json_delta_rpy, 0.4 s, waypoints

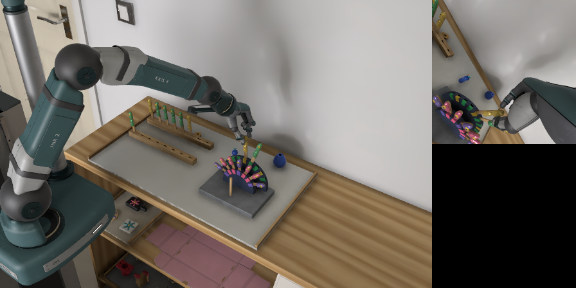R 306 575 205, 35 1 -94, -5 100 0, 11, tips 15 28 124, 15 65 125, 7 43 74. Base. Camera 896 -406 1075, -46 64 -62, 82 58 0

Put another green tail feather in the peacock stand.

{"arm": {"position": {"x": -42.4, "y": 14.6, "z": 14.8}, "rotation": {"roll": 0.7, "pitch": 3.5, "yaw": 0.0}, "thumb": {"thumb_x": 0.0, "thumb_y": 0.1, "thumb_z": 0.0}, "index": {"index_x": 0.0, "index_y": 1.0, "index_z": 0.0}, "middle": {"middle_x": 0.0, "middle_y": 0.1, "middle_z": 0.2}}, "base": {"forward": -0.1, "left": 0.0, "turn_left": 0.0}}
